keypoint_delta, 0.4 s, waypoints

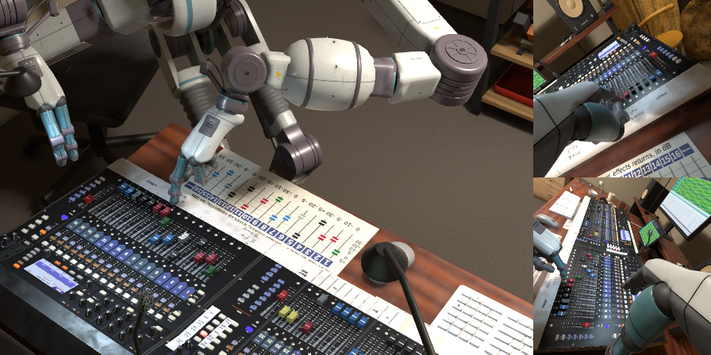R -424 1103 1252, 0 100 0, 49 0 -87, 119, tips 21 -14 152, 30 130 154, 6 130 155. L -152 1277 1292, 1 100 0, 59 0 80, 0, tips 44 -96 117, 40 -136 149, 7 -50 80. Camera 1378, -2 70 71, 100 2 0

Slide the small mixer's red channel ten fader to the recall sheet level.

R500500500500500499500501500t500500500i500500500 L476506472500500502500500502t500500500i500500500m500500500
